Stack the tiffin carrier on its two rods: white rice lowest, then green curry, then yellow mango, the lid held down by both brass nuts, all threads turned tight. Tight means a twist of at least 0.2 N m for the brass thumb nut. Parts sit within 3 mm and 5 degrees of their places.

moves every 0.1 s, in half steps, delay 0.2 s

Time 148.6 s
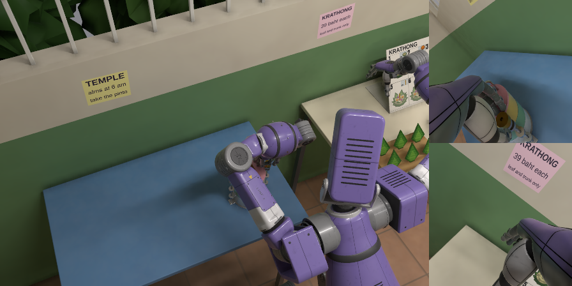C551 R659799563500600500460500591096t515488623i521606624m504606625r487607622e699770476 L547826488500600500600500497032t515477624i524430625m506430626r490460566e514762447

hold
hold
L500500500500504500500t500498500i500502500m500503500
L500500500500508500500t500495500i500505500m500506500
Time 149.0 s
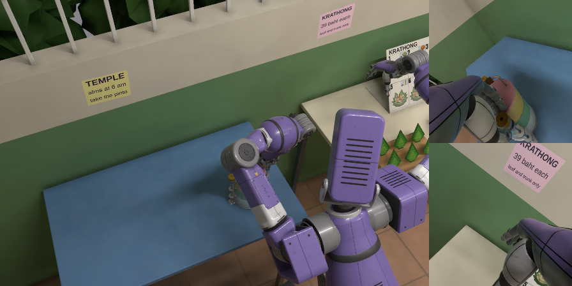C551 R659799563500600500460500591096t515488623i521606624m504606625r487607622e699770476 L547826488500600500596500526032t515477624i524430625m506430626r490460566e517761448

L500500500500512500500t500495500i500505500
L500500500500518500500t500495500i500505500m500505500
L500500500500532500500t500497499i500502499m500502499
L500500500500546500500t501486496i499506498m500507497r500500498e484492482
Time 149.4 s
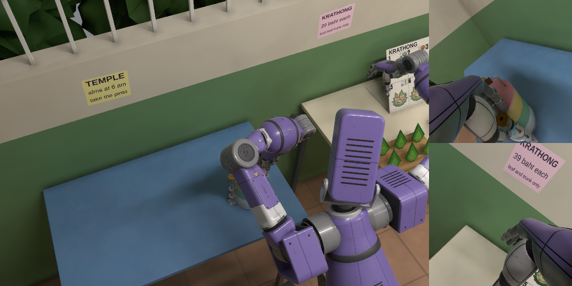C551 R659799563500600500460500591096t515488623i521606624m504606625r487607622e699770476 L547826488500600500598500522024t515473624i524434625m506435626r490460566e516761448

L500500500500566500500t502475491i498511496m500512494r500500497
L500500500500584500500t502474490i498512496m499513494
L500498500500598500500t502474490i498513496m499513494r500500497e438506450
L500500500500606500500r500500497e421534446
